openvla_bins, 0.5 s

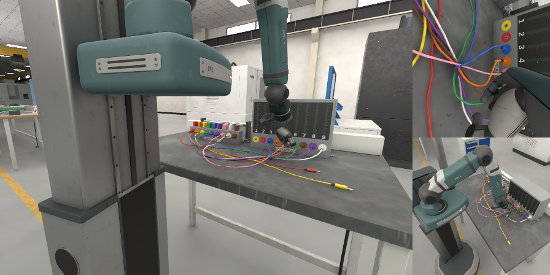R 336 40 759, 49 87 -5, 7 2 100, 12, tips 17 28 106, 18 66 108, 6 44 74. Base. Camera 260, 0 -98 -20

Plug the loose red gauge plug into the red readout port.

147 152 87 163 183 137 30 128 128 128 128 128 128 128 128 128 128 128 128
